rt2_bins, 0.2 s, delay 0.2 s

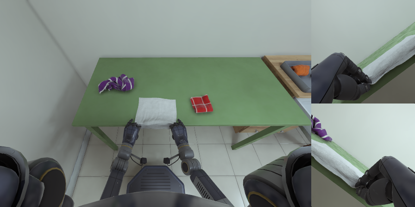R 386 -99 810, 69 14 -71, 69 15 71, 0, tips 16 42 124, 23 50 125, 3 46 125, -12 47 122, -28 88 110. L 386 102 810, 69 -15 -71, -69 15 -71, 0, tips 16 -43 124, 24 -49 125, 2 -46 125, -13 -47 122, -28 -89 109. Base. Head 0 56. Camera 101 0 1490, 56 0 -83, 0 -100 0

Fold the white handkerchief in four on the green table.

0 128 128 128 128 128 128 255 128 128 128 128 128 128 128 128 128 128 128 128 128 129 128 128 128 128 128 128 128 255 128 128 128 128 128 128 128 128 128 128 128 128 128 128 128 128 128 128 128 128
